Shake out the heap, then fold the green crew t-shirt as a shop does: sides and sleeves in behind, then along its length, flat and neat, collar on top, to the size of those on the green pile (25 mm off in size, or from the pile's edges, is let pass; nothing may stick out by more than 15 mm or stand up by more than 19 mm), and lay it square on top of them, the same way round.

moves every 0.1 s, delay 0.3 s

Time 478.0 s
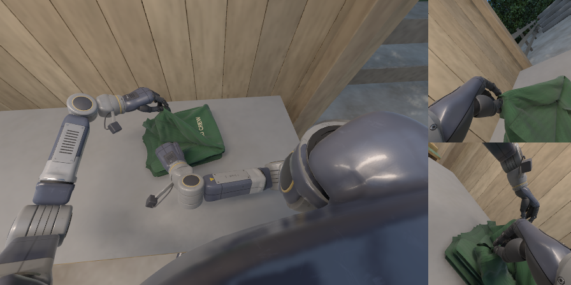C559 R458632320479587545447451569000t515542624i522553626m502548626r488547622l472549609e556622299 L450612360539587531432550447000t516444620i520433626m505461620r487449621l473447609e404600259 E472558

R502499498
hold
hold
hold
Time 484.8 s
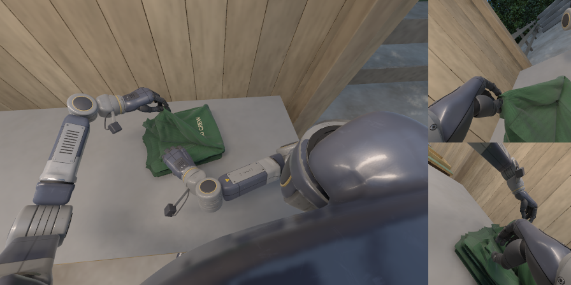C559 R462634314468585541441448562020t515529624i521564625m504564625r488565621l472567609e566613309 L450612360539587531432550447000t516444620i520433626m505461620r487449621l473447609e404600259 E472558

R481499514495508492500
R482502513495508491500e461520471
R485505512495508491500e462509492
R485505511495509491500e460499509
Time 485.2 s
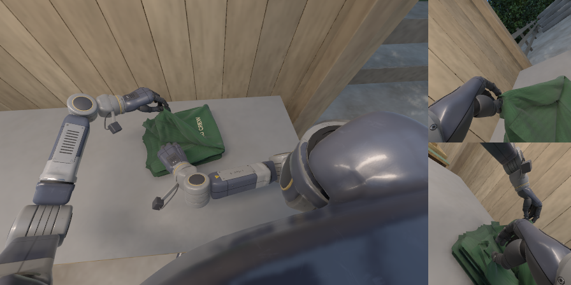C559 R457634318478589539443456569020t515529624i521564625m504564625r488565621l472567609e559619303 L450612360539587531432550447000t516444620i520433626m505461620r487449621l473447609e404600258 E472558

R484505511495509491500e458492519
R483506510494509491500
R485508508493509492500
R488508506494508493500
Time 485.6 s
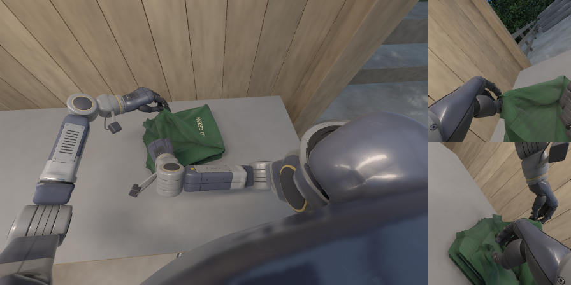C559 R451636324496594533447470579020t515529624i521564625m504564625r488565621l472567609e542624298 L450612360539587531432550447000t516444620i520433626m505461620r487449621l473447609e404600259 E472558

R492507503495506495500
R496504501497503497500
R499501500499501499500
hold
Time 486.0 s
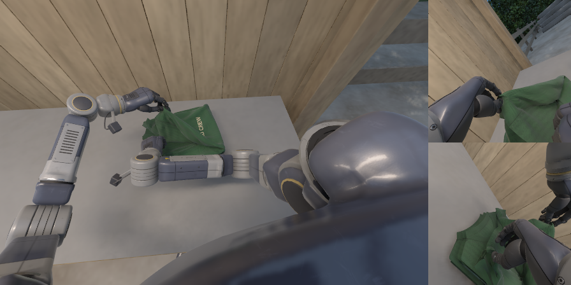C559 R445640327512597523455484588020t515529624i521564625m504564625r488565621l472567609e527618306 L450612360539587531432550447000t516444620i520433626m505461620r487449621l473447609e404600258 E472558

hold
hold
R500501501t500503499i500499500r500497500l500498500
R500504502t501512497i500495499m500497499
R501506502500499501500t500504499i500498500m500499500r500498500
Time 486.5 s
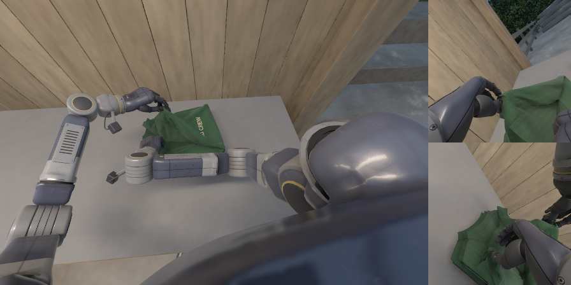C559 R444641327514597521456487589020t515529624i521564625m504564625r488565621l472567609e523617307 L450612360539587531432550447000t516444620i520433626m505461620r487449621l473447609e404600258 E472558

R501507502t501511497i500494498m500497499
R501508501t499495502i500501501m500499501
R500508501t500502500i500498500m500499500
R500507500t499494502i500503501m500501501r500499500l500499500
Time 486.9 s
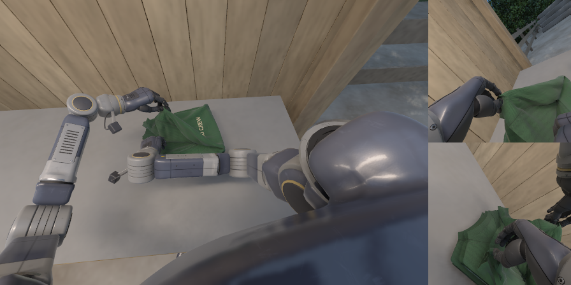C559 R444643328513597521456487589011t516536623i521561625m504563625r488562621l472565609e524617306 L450612360539587531432550447000t516444620i520433626m505461620r487449621l473447609e404600258 E472558

R500505500t500496501m499500500r500500501
Rt500495501m499500500
hold
Rm501500500r500500499l500501500
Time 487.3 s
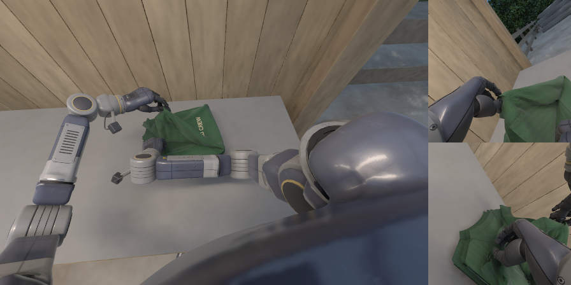C559 R444646329513597521455487589011t515535624i521561625m504562625r488562621l472564609e526618305 L450612360539587531432550447000t516444620i520433626m505461620r487449621l473447609e404600258 E472558

Rm501500500
R501500499t500504500i500496500m500496500r500495500l500496500
R501500498501501500500t500505500i500495500m500495500r500496500
Rt500505500i500495500m500495500r500495500l501495500
Rt500505500i500495500m500495500r500495500l501495500
R501499499t500504500i500495500m500495500r500495500l500495500
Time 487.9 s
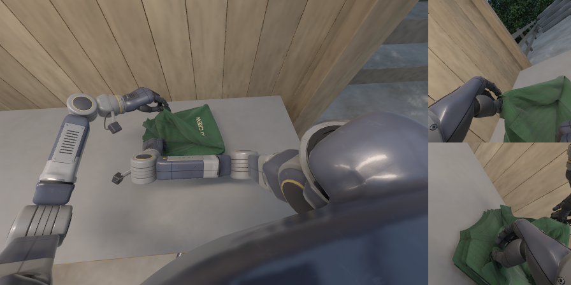C559 R444647329513597521456486589012t515534624i521560625m504560625r487560622l472562609e526618305 L450612360539587531432550447000t516444620i520433626m505461620r487449621l473447609e404600258 E472558

Rt500504500i500494500m500495500r500495500l500495500
Rt500505500i500494500m500495500r500495500l500495500
Rt500505500i500494499m500495500r500495500l500495500
Rt500506500m500495500r500496500l500495500
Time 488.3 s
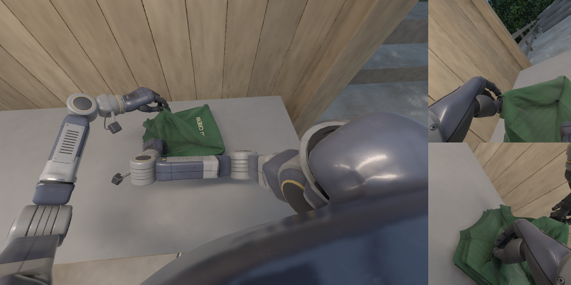C559 R444647328513597522456486589000t515539624i521554626m504554625r487554622l472556609e525618305 L450612360539587531432550447000t516444620i520433626m505461620r487449621l473447609e404600258 E472558

Rt500507499i500497499m500498499r500497500
Rt501517493i499490496m501495497
Rt503533485i498481491m501489494
Rt505542478i497476488m501486493
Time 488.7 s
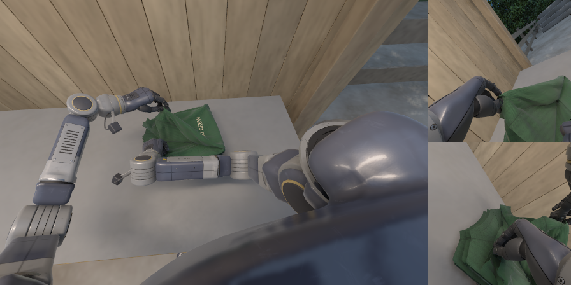C559 R444647328513597522456486589000t515540626i521551626m504550627r487548622l472550609e525618305 L450612360539587531432550447000t516444620i520433626m505461620r487449621l473447609e404600258 E472558

Rt506539479
hold
hold
hold
